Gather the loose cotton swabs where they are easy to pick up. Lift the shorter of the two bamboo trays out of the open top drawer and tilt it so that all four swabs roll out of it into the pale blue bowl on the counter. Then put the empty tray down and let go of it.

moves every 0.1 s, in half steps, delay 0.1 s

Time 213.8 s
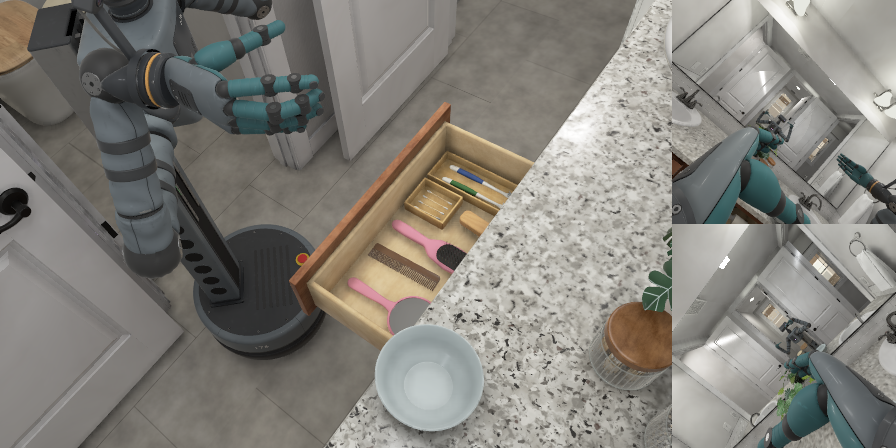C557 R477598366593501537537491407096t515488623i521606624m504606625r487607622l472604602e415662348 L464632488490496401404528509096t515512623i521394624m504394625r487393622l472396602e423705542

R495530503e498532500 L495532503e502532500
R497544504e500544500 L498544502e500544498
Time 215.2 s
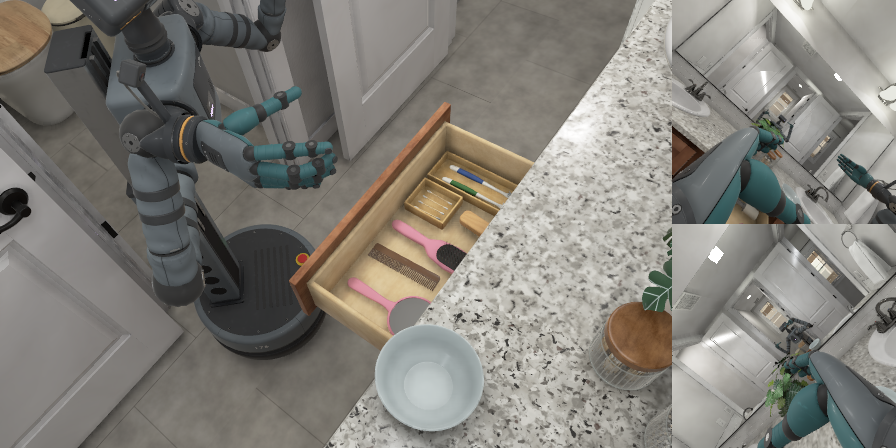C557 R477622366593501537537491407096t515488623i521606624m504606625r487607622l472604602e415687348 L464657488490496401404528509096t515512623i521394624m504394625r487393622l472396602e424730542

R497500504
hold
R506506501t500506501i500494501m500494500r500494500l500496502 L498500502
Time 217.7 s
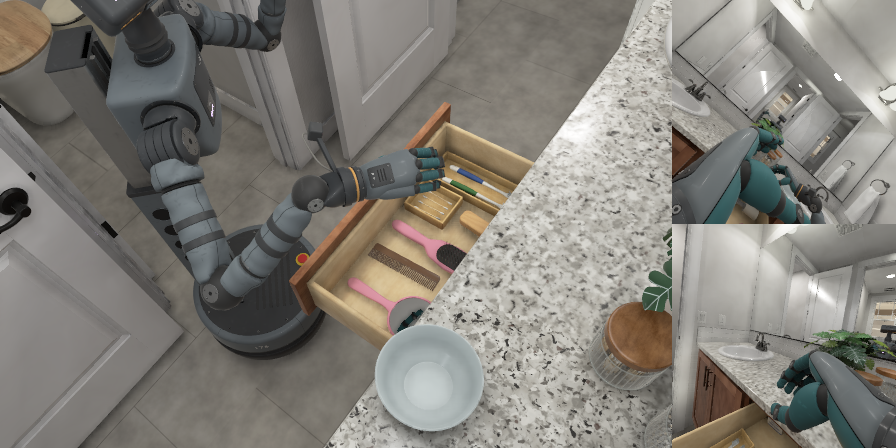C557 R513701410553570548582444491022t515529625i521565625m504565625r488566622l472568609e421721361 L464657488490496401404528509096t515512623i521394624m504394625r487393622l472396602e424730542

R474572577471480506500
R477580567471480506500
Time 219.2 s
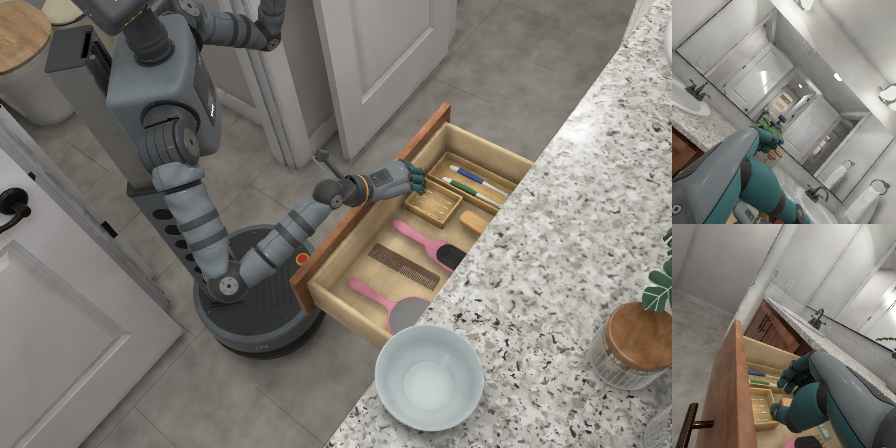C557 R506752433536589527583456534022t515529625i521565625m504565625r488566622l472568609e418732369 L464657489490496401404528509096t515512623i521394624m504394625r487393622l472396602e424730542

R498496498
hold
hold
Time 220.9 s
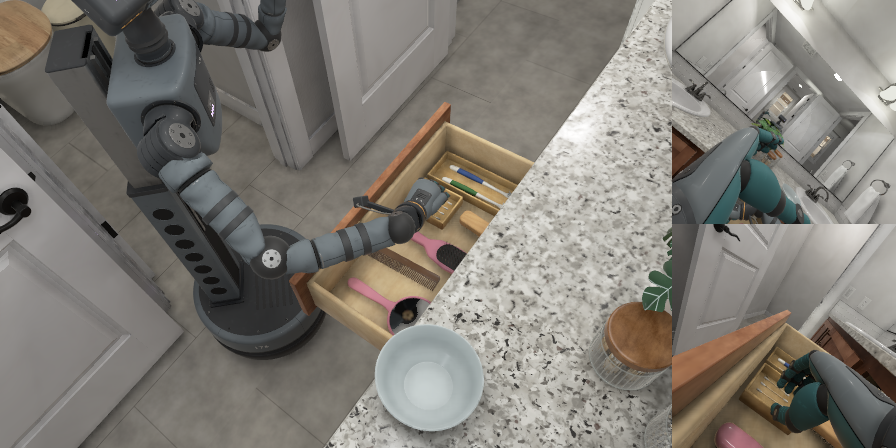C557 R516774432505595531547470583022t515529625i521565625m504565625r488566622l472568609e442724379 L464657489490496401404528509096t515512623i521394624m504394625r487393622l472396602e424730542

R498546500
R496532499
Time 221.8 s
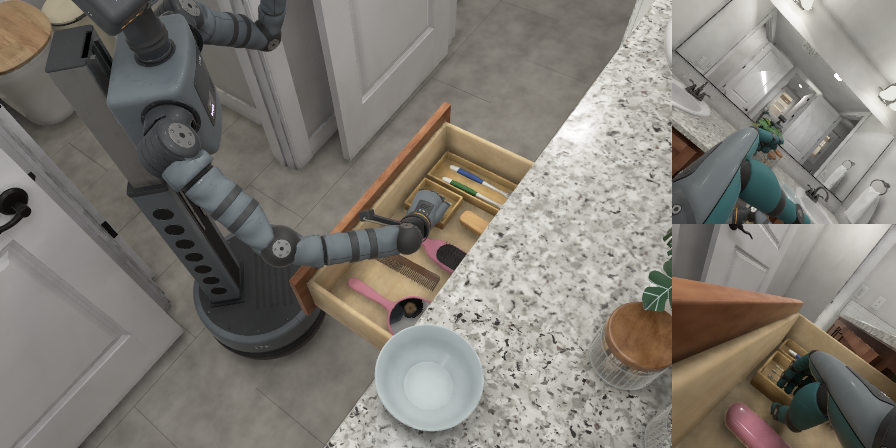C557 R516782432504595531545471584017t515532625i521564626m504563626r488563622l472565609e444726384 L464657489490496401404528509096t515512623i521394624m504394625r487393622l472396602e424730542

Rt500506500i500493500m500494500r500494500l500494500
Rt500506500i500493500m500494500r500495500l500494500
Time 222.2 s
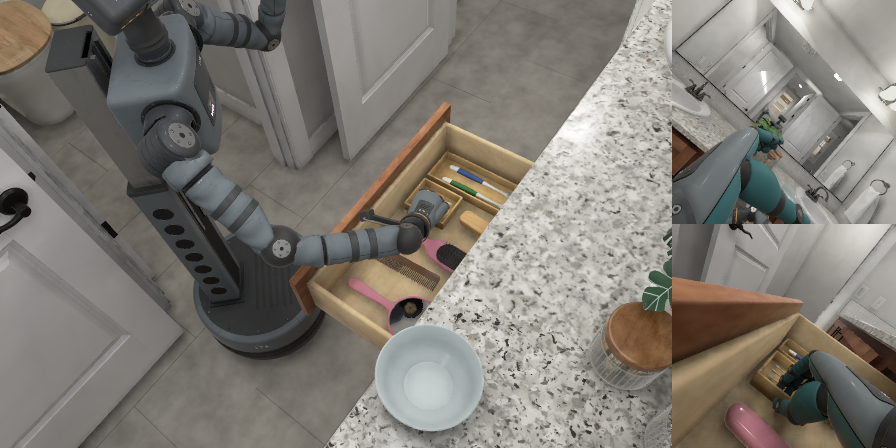C557 R516782432504595531545471584004t515538625i521557627m504556626r488556622l472557610e444726384 L464657489490496401404528509096t515512623i521394624m504394625r487393622l472396602e424730542

Rt500504499i500496499m500499500r500493500l500494500
Rt501517494i499489496m500497498
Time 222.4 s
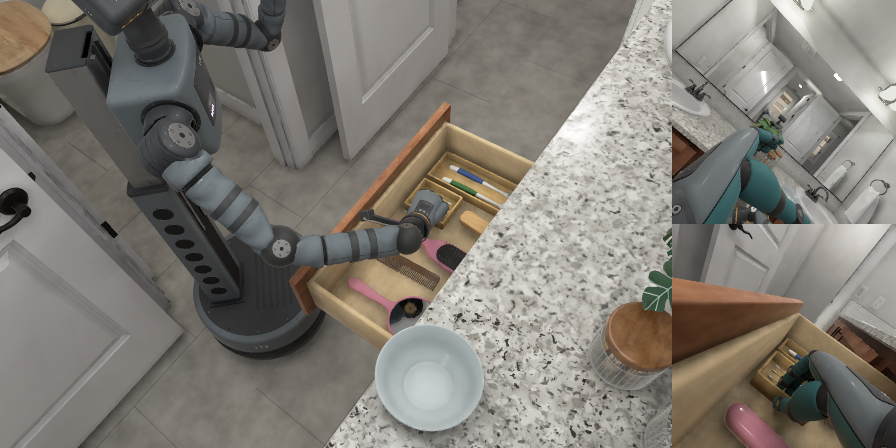C557 R516782432504595531545471584002t515538625i521557627m504554626r487552622l472554610e444726384 L464657489490496401404528509096t515512623i521394624m504394625r487393622l472396602e424730542

Rt503530486i498482492m500494496
Rt505538479i498477489m501491495r501494497
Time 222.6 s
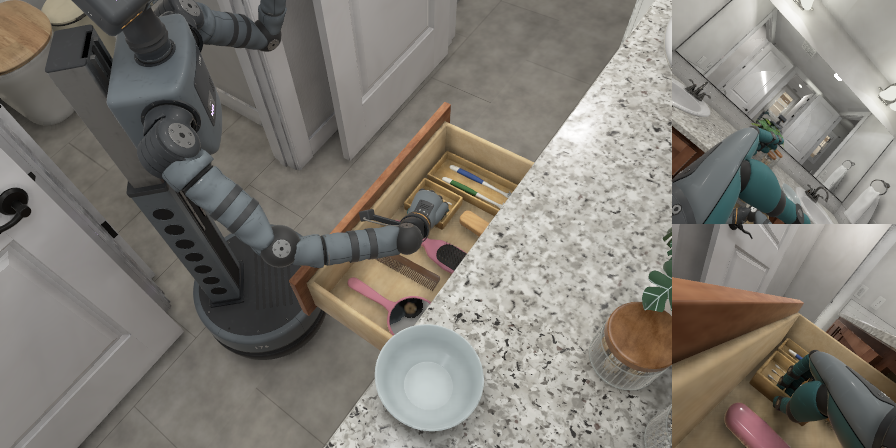C557 R516782432504595531545471584000t515540625i520556626m504554625r487551623l472552610e444726384 L464657489490496401404528509096t515512623i521394624m504394625r487393622l472396602e424730542

R498490502r501493497
R498476502t504535480i500476488m501490495l500499500
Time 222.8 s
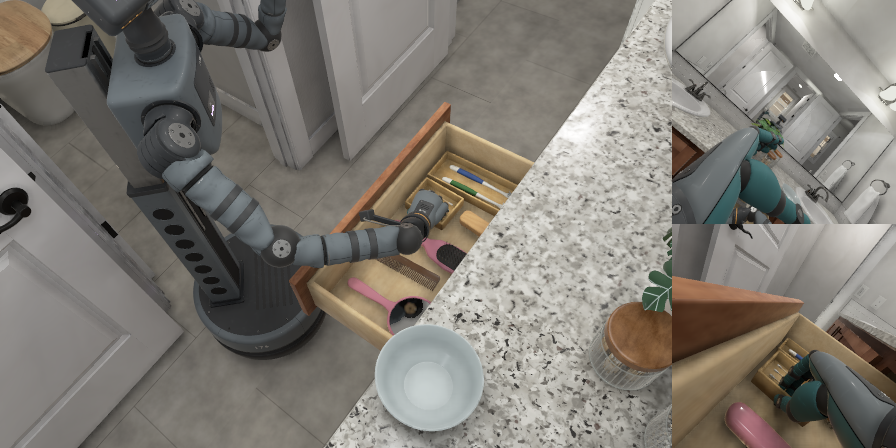C557 R516781433504595531545471584000t517542624i521556626m505554625r487550622l472552610e444726384 L464657489490496401404528509096t515512623i521394624m504394625r487393622l472396602e424730542

R498454498
R499434496
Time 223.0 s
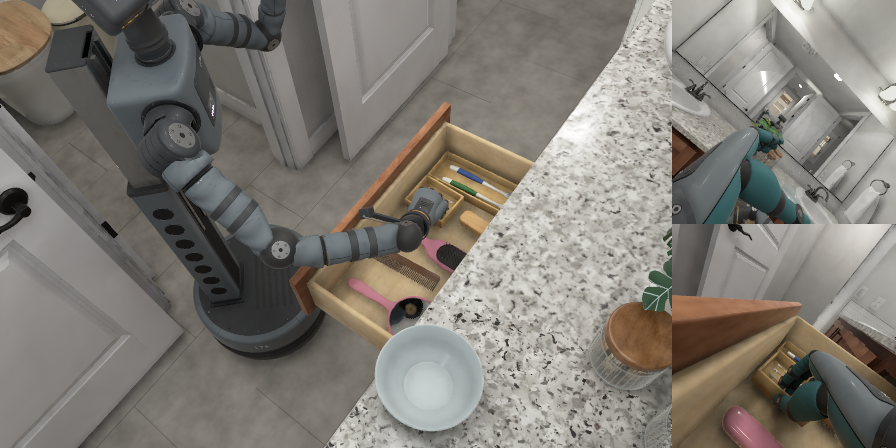C557 R516777432504595531545471584000t517542624i521557626m504553625r487549622l472551610e443725381 L464657489490496401404528509096t515512623i521394624m504394625r487393622l472396602e424730542

R497418495
R497406493
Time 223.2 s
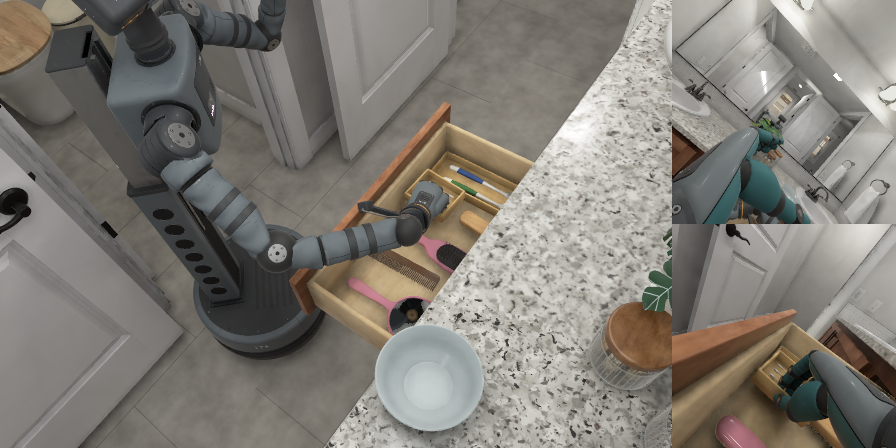C557 R515768432504595531545471585000t517542624i521557626m504553625r487549622l472551610e443722378 L464657489490496401404528509096t515512623i521394624m504394625r487393622l472396602e424730542

R497398491
R498396489e508456473
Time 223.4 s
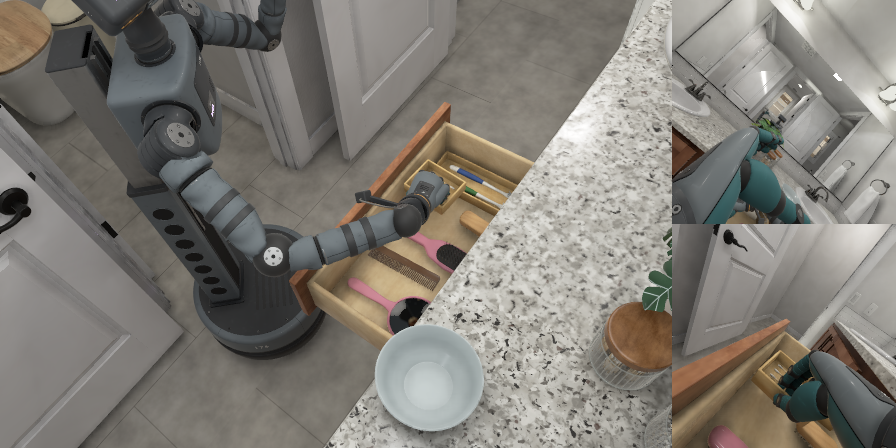C557 R515757431504595531545471584000t517542624i521557626m504553625r487549622l472551610e443718374 L464657489490496401404528509096t515512623i521394624m504394625r487393622l472396602e424730542

R496396489500506500500
R496396489500512500500t501535481m500491496r501494497
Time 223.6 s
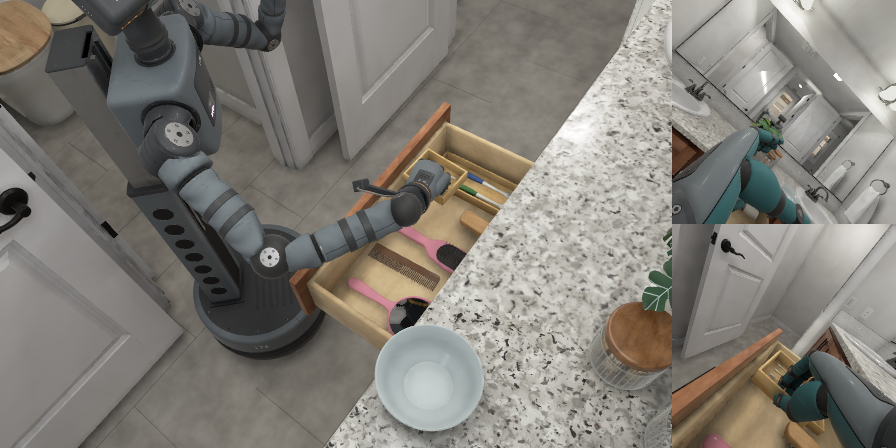C557 R515746429505595530546471584000t517542624i521557626m504553625r487549622l472551610e443713370 L464657489490496401404528509096t515512623i521394624m504394625r487393622l472396602e424730542

R496396489500520500500
R496394489500528500500
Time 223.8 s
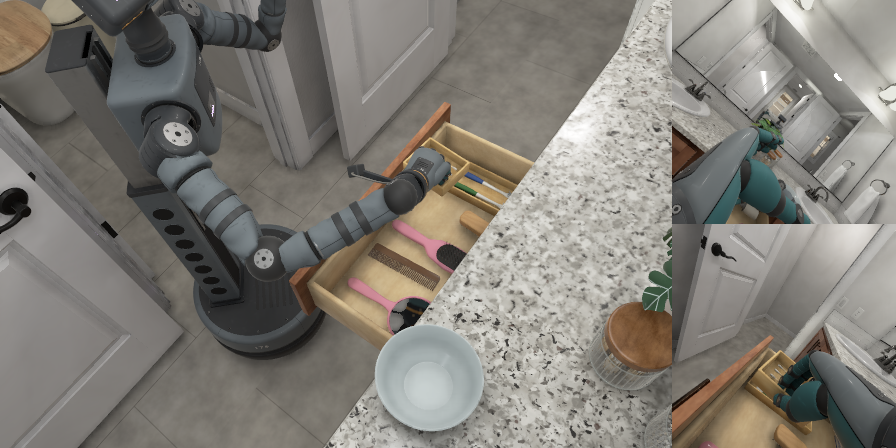C557 R515735428507595530552471580000t517542624i521557626m504553625r487549622l472551610e442709367 L464657489490496401404528509096t515512623i521394624m504394625r487393622l472396602e424730542

R492396487502532500500r502496498
R487400480502534500500
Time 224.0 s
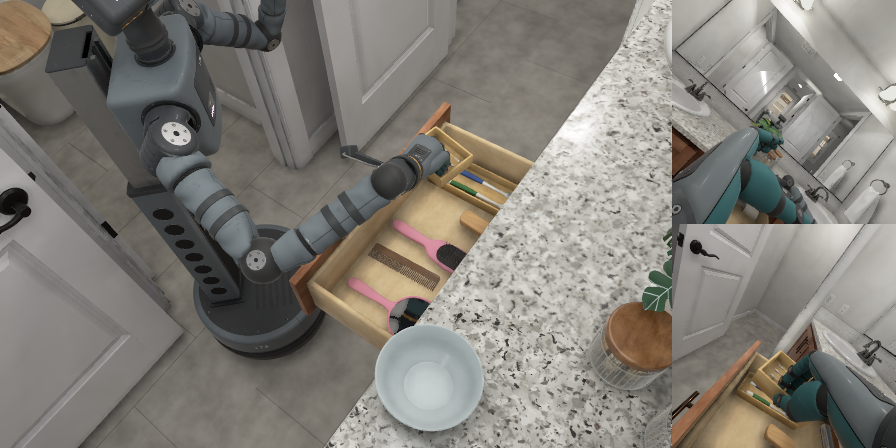C557 R515723427510595529562471573000t517542624i521557626m503553625r487548622l472551610e441704364 L464657489490496401404528509096t515512623i521394624m504394625r487393622l472396602e424730542

R478412460502536500500
R465430440500536500500
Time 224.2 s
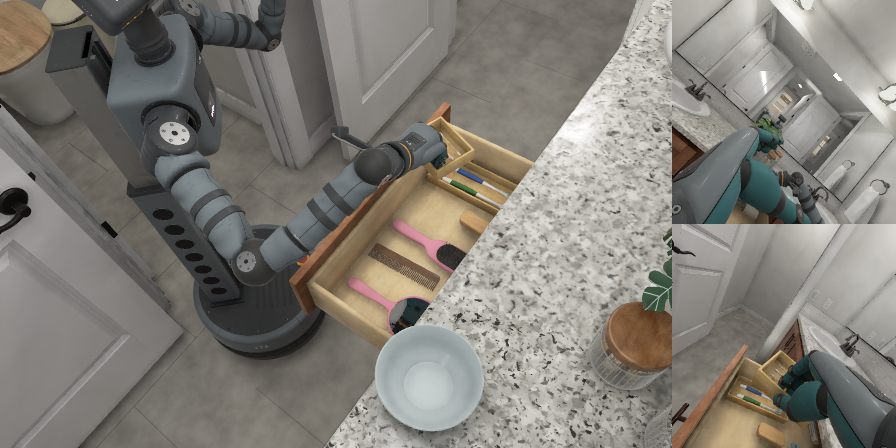C557 R513713422514595528571471564000t517542624i521557626m503553625r488549622l472551610e438700360 L464657489490496401404528509096t515512623i521394624m504394625r487393622l472396602e424730542

R453456424500534500500
R448478417500534500500
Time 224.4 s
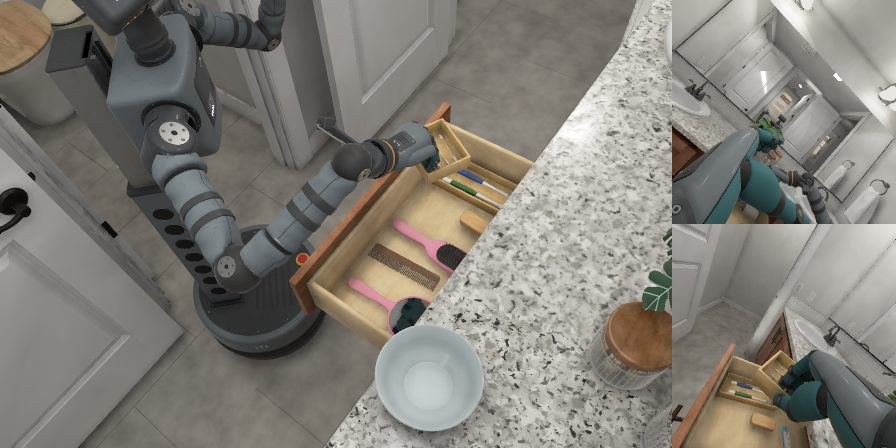C557 R508708414518595525579471554000t517542624i521557626m503553625r488549622l472551610e430695354 L464657489490496401404528509096t515512623i521394624m504394625r487393622l472396602e424730542

R447492413502534500500
R445496412502534500500
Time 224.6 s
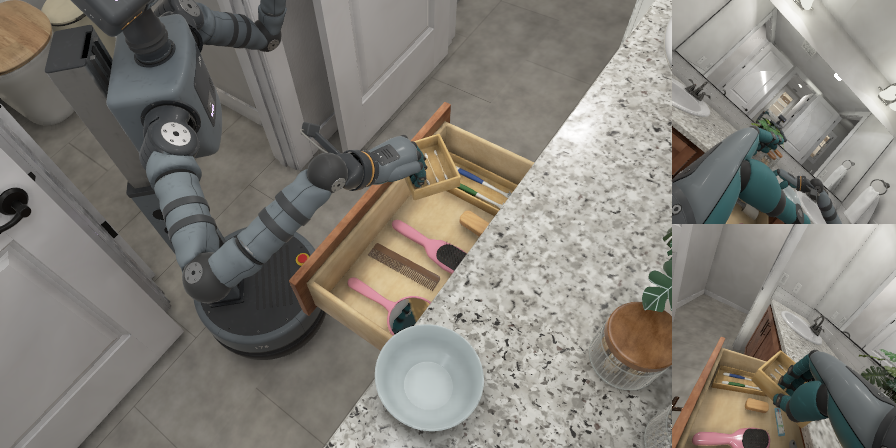C557 R503707404522595523585470543000t517542624i521557626m503553625r488549622l472551610e418688349 L464657488490496401404528509096t515512623i521394624m504394625r487393622l472396602e424730542

R445498412500534500500t500535481m501492496e387404486
R445498412498534502500e394418502
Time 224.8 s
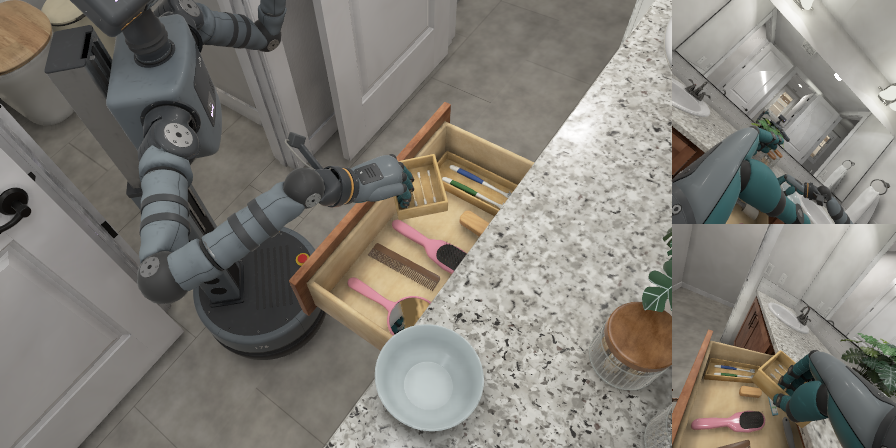C557 R497707394524595520590470531000t517542624i521557626m503553625r488549622l472551610e404676347 L464657488490496401404528509096t515512623i521394624m504394625r487393622l472396602e424730542

R445498412500534500500
R445498412500534500500
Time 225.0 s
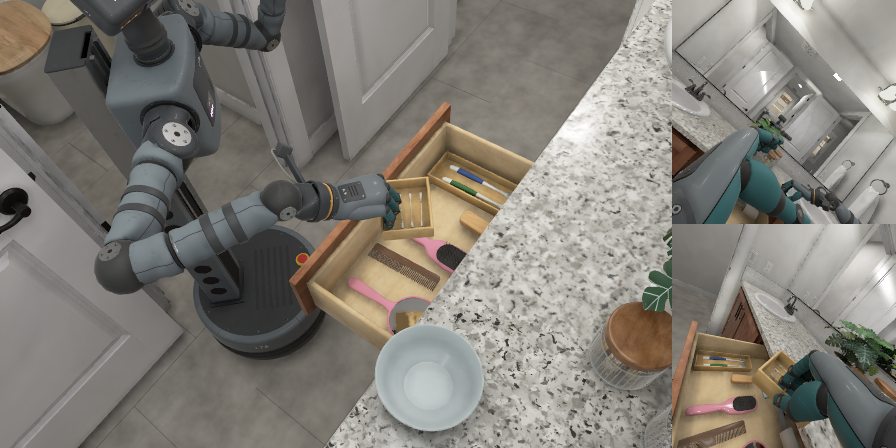C557 R491707384527595517594470519000t517542624i521557626m503553625r488549622l472551610e393669349 L464657488490496401404528509096t515512623i521394624m504394625r487393622l472396602e423730542

R447498415498528502500
R452498421498520502500
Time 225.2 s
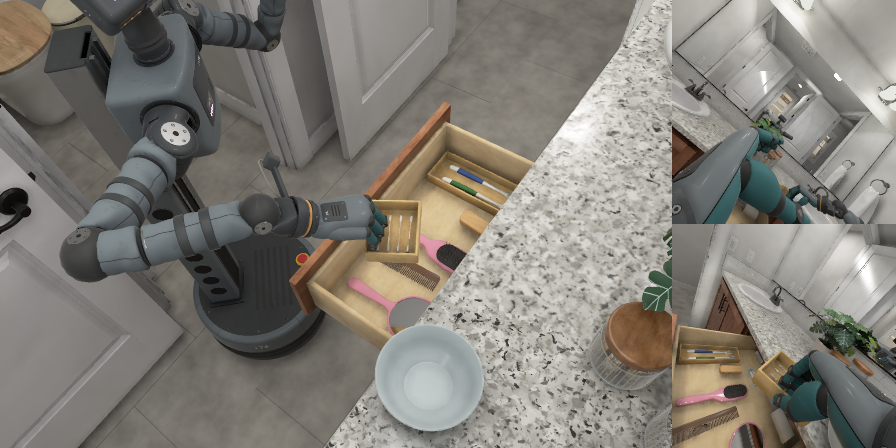C557 R486707375528595514595470508000t517542624i521557626m503553625r488549622l472551610e384664351 L464657488490496401404528509096t515512623i521394624m504394625r487393622l472396602e423730542

R463500439500512500500
R476500462
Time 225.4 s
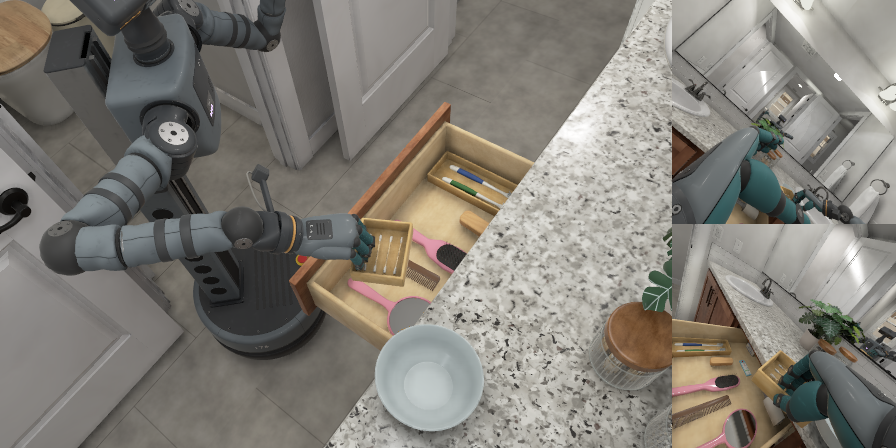C557 R482707367529595513595470503000t517542624i521557626m503553625r488549622l472551610e379664353 L464657488490496401404528509096t515512623i521394624m504394625r487393622l472396602e424730542

R486498484t499535481i498475488
R494498497
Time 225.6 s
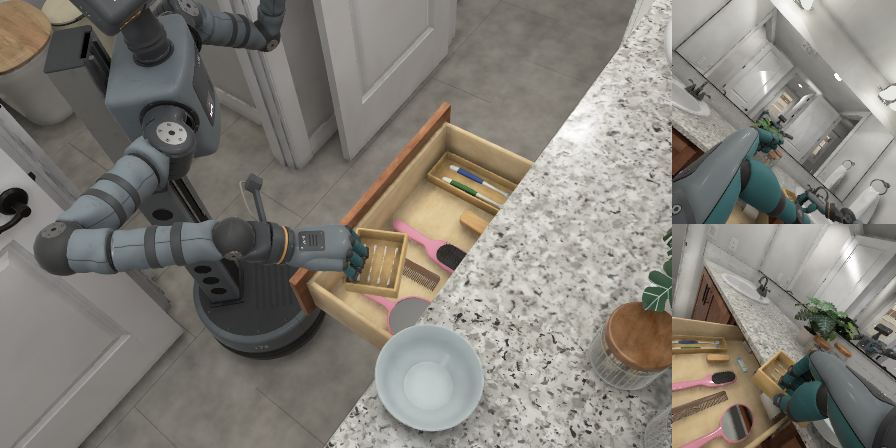C557 R480707365529595513595470503000t517541624i521557626m503553625r488549622l472551610e377665353 L464657488490496401404528509096t515512623i521394624m504394625r487393622l472396602e424730542

hold
hold
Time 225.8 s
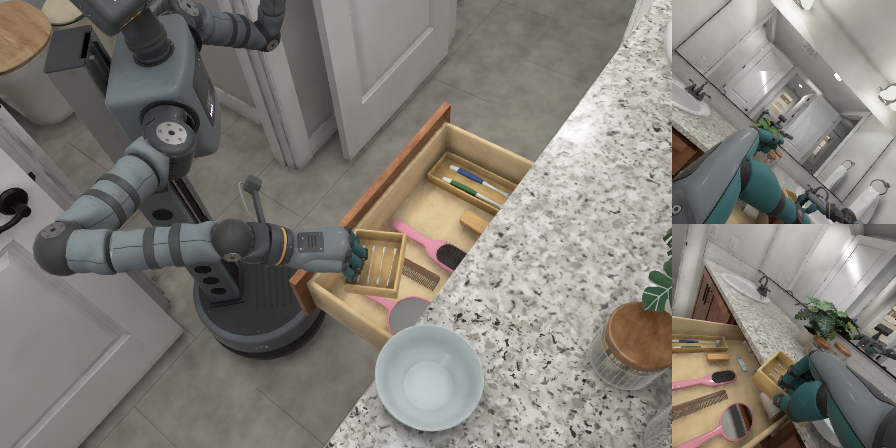C557 R480707365529595512596471503000t517541624i522556626m503553625r488549622l472551610e377665353 L464657488490496401404528509096t515512623i521394624m504394625r487393622l472396602e424730542

hold
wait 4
R497498491494498501500
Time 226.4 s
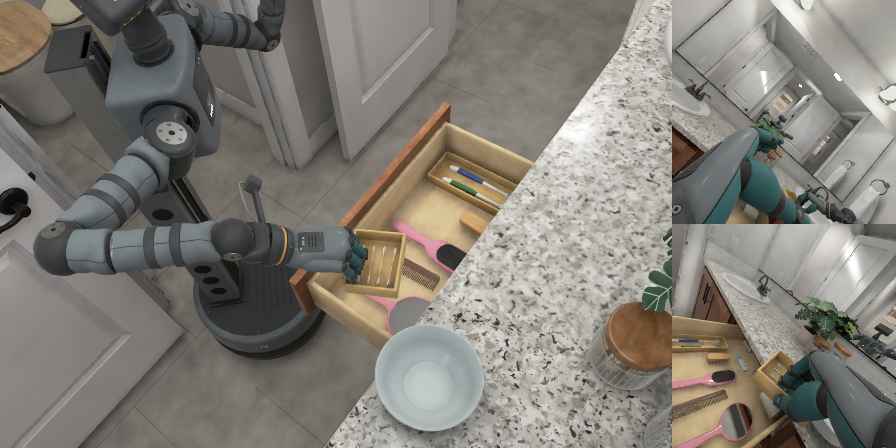C557 R480707365529595512596471503000t517541624i522556626m503553625r488549622l472551610e377665353 L464657488490496401404528509096t515512623i521394624m504394625r487393622l472396602e423730542

R499496480489494504500
R504494464483488507500t498535481r500495497
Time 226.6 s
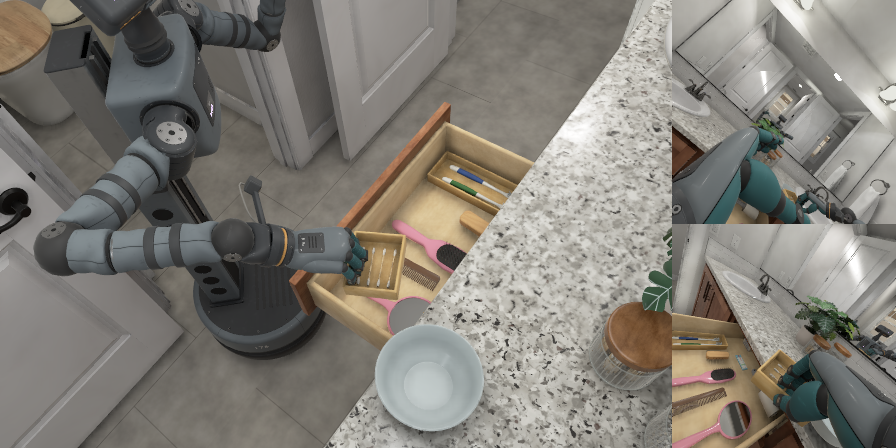C557 R480707362527596509596472506000t517541624i522556626m503553625r488549622l472551610e378666353 L464657488490496401404528509096t515512623i521394624m504394625r487393622l472396602e423730542

R507492453476484510500
R509490445474482512500
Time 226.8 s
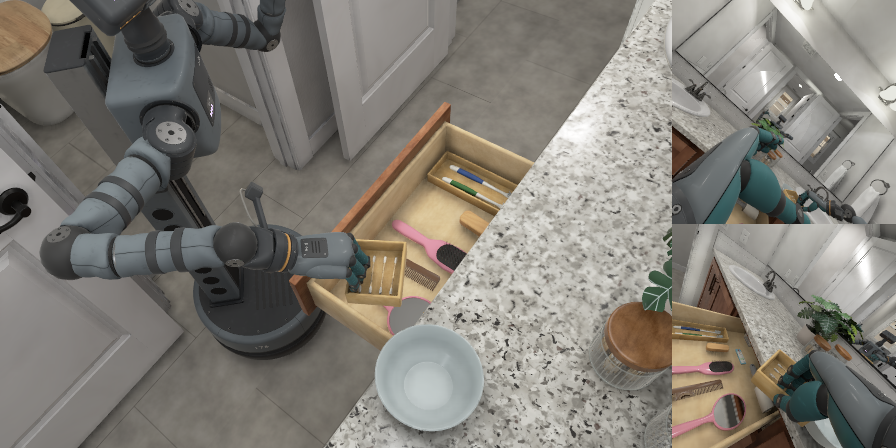C557 R481706357523597502596477514000t516541624i522556626m503553625r487549622l472551610e381667351 L464657488490496401404528509096t515512623i521394624m504394625r487393622l472396602e423730542

R509488441472480514500
R511488443472480514500
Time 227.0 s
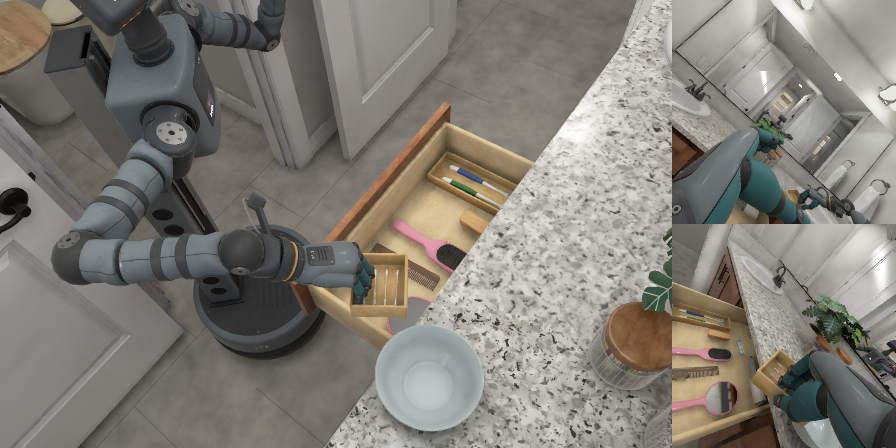C557 R482705350518598494596484524000t516541624i522556626m503553625r487549622l472551610e386669350 L464657488490496401404528509096t515512623i521394624m504394625r487393622l472396602e423730542

R511486445472480514500
R513486445472480514500
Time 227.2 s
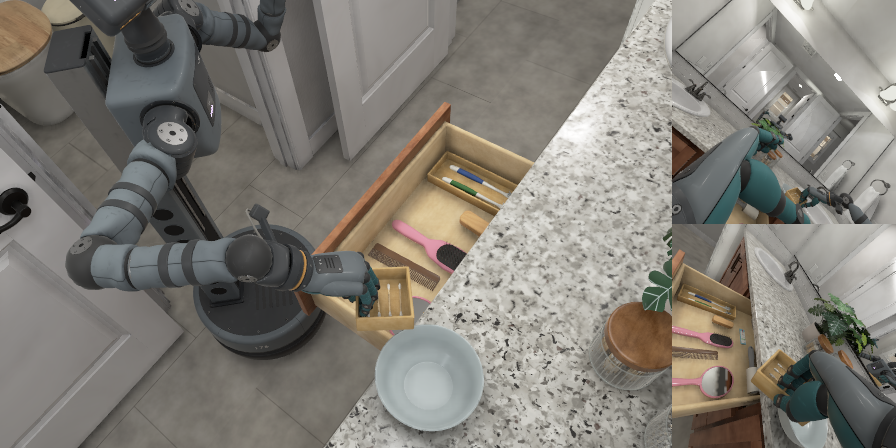C557 R484704343513598484594492533000t516541624i522556626m503553625r487549622l472551610e391670348 L464657488490496401404528509096t515512623i521394624m504394625r487393622l472396602e423730542

R514484448470482513500
R514484450469482515500
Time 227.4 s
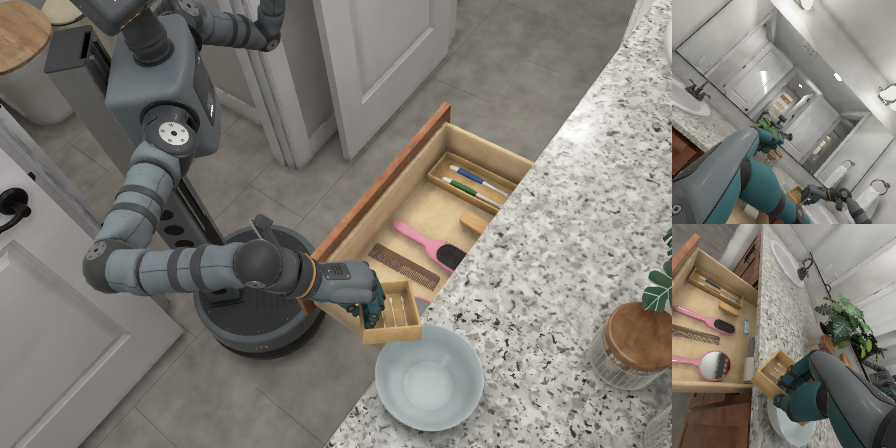C557 R486702337510596474592501540000t516541624i522556626m503553625r487549622l472551610e398673347 L464657488490496401404528509096t515512623i521394624m504394625r487393622l472396602e423730542

R514484452471482516500
R514486452471482516500
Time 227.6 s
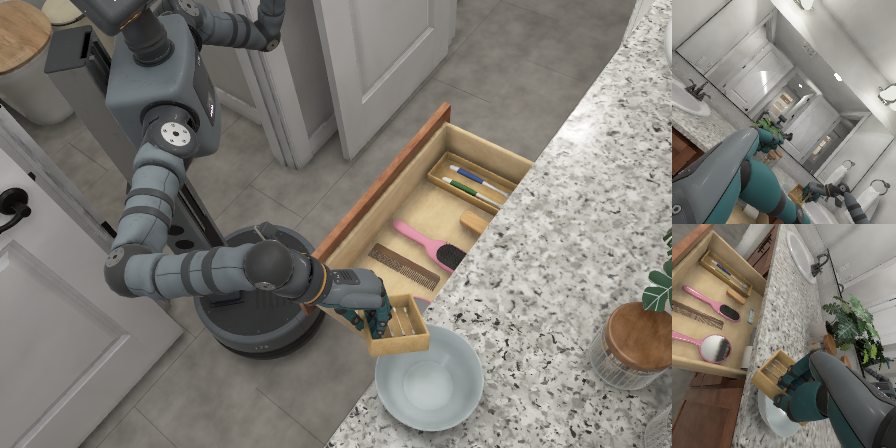C557 R487701331506593465588511546000t516541624i522556626m503553625r487549622l472551610e406677347 L464657488490496401404528509096t515512623i521394624m504394625r487393622l472396602e423730542

R513488454471482516500
R514488460471484516500
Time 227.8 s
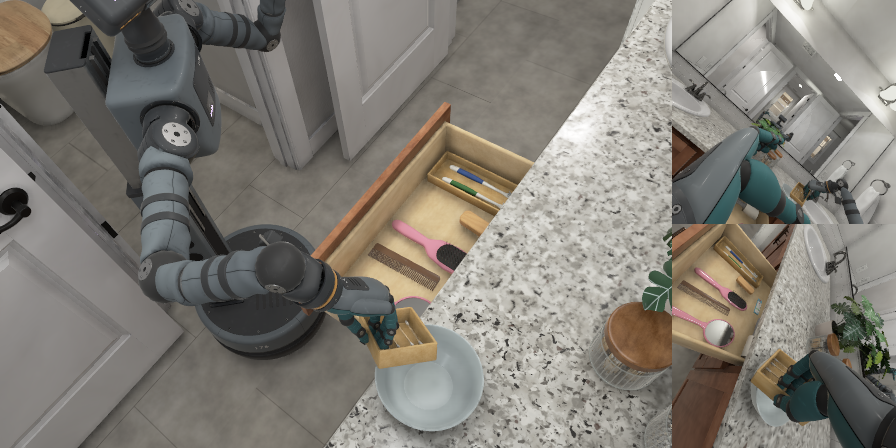C557 R489700324503590456584522550000t516541624i522556626m503553625r487550622l472551610e418686349 L464657488490496401404528509096t515512623i521394624m504394625r487393622l472396602e423730542

R515482466471482516500t497535481r502494497
R513480468469482515500
